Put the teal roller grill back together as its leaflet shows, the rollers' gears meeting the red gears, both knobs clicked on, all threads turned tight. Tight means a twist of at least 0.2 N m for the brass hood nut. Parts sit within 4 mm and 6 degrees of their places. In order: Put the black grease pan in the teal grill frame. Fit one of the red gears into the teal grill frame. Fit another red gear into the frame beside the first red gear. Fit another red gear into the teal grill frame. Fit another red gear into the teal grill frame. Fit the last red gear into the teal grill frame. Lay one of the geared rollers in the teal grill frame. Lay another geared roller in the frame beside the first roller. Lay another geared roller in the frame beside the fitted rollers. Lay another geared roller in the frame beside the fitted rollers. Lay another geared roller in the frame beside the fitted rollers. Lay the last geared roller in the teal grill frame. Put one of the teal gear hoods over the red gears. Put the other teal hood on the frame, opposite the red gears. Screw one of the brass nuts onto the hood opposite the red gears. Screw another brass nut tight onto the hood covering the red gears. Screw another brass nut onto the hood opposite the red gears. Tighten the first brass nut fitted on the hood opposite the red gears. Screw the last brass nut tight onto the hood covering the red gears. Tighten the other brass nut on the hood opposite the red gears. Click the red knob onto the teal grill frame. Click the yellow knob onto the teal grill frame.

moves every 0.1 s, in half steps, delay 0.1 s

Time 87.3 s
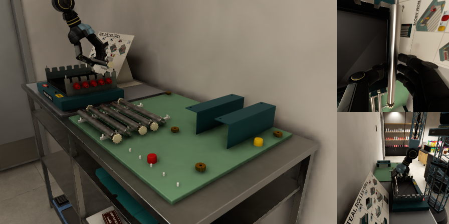C521 R413551565534591521570460559019t500477675i530520678m500520678r470520678e378373535

hold
hold
Rt500513495m500492497
hold
hold
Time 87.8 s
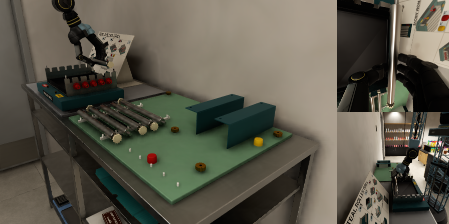C521 R413551565534591521570460559019t500477675i530520678m500520678r470520678e378373535

R500500500501500498500
R503500500
R504504501
R504508501500500497500
R502516501
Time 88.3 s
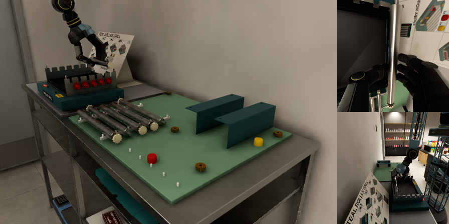C521 R414552566535591522570459559019t500477675i530520678m500520678r470520678e378375535

R499518502500500500500
R499516502502500501500
R502512501504500501500
R500516500507500501500
R497520497511500499500
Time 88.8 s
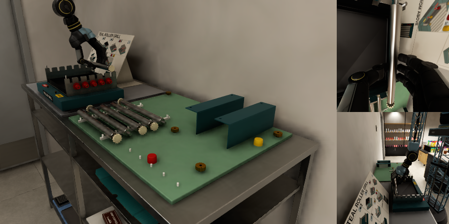C521 R414556566535591523570458558019t500477675i530520678m500520678r470520678e382379536

R497522495516500488500
R497520495523500477500
R493518496525498472500
R494514498522498474500
R497510497516500482500
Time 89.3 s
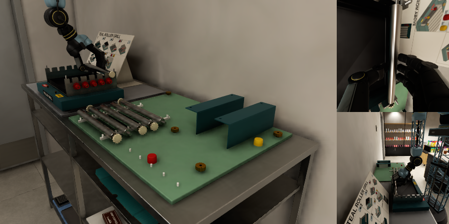C521 R413561566548579538562439550019t500477675i530520677m500520678r470520678e383392539

R500504497509500489500
R498500499
hold
hold
hold
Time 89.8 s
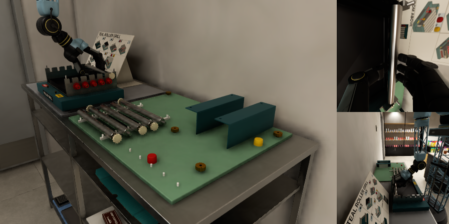C521 R413562566553574542557432546019t500477675i530520677m500520678r470520678e381395540

hold
hold
hold
hold
Rt500509497i500495499m500495498r500495498
